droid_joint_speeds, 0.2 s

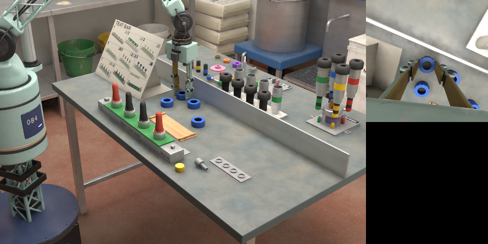R joints -35 45 106 0 29 -40, 646 439 32, 0 0 -100, 97 -25 0, 55. Torso joints 123. Base. Camera 1461 -1376 939, -36 80 -47, 91 41 0

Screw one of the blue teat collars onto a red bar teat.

[0.00, -0.04, 0.00, 0.00, 0.03, 0.00, 0.71, 0.000, 0.000, 0.000, 0.00]
